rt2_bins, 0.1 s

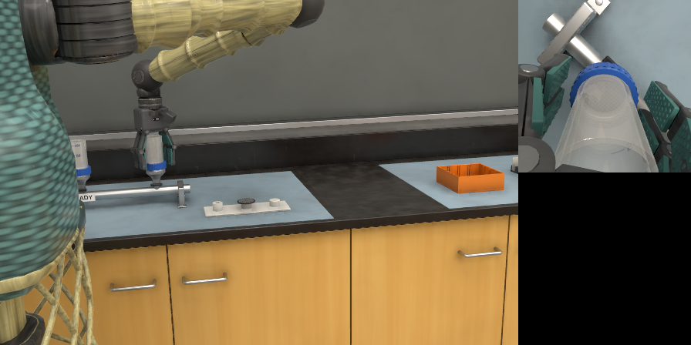R 700 -217 1021, 0 0 -100, -55 83 0, 72. Base. Camera -891 -430 1357, 97 -4 -23, -5 -100 -4

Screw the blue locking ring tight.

0 128 128 128 128 128 128 133 128 128 128
